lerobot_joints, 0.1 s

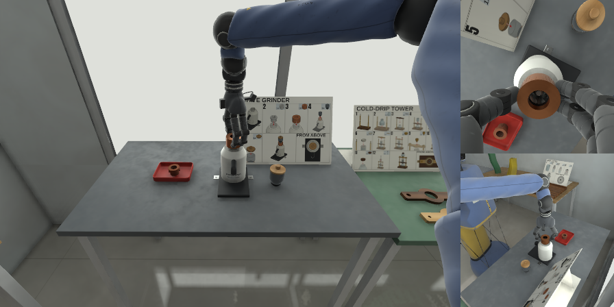R joints 121 33 -117 91 -80 25 -42, 835 -231 190, 1 0 -100, -99 -11 -1, 48, tips 0 -35 176, 15 35 177, -15 36 178. Torso joints 507. Base. Camera 143 -29 584, 81 -22 -54, -27 -96 0
{"j1.pos": 121.1, "j2.pos": 32.5, "j3.pos": -117.1, "j4.pos": 91.4, "j5.pos": -80.2, "j6.pos": 24.8, "j7.pos": -41.6, "grip.pos": 31, "thumb_x.pos": 0.0, "thumb_y.pos": -35.3, "thumb_z.pos": 176.0, "index_x.pos": 15.2, "index_y.pos": 34.6, "index_z.pos": 177.5, "middle_x.pos": -15.2, "middle_y.pos": 35.5, "middle_z.pos": 177.8, "t1.pos": 507.3, "forward.pos": 0.0, "left.pos": 0.0, "turn_left.pos": 0.0}

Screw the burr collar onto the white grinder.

{"j1.pos": 119.7, "j2.pos": 33.3, "j3.pos": -114.6, "j4.pos": 91.4, "j5.pos": -81.7, "j6.pos": 23.7, "j7.pos": -18.0, "grip.pos": 22, "thumb_x.pos": 0.0, "thumb_y.pos": -5.1, "thumb_z.pos": 165.1, "index_x.pos": 15.2, "index_y.pos": 10.3, "index_z.pos": 170.5, "middle_x.pos": -15.2, "middle_y.pos": 9.2, "middle_z.pos": 170.0, "t1.pos": 507.9, "forward.pos": -0.2, "left.pos": 0.0, "turn_left.pos": 0.0}
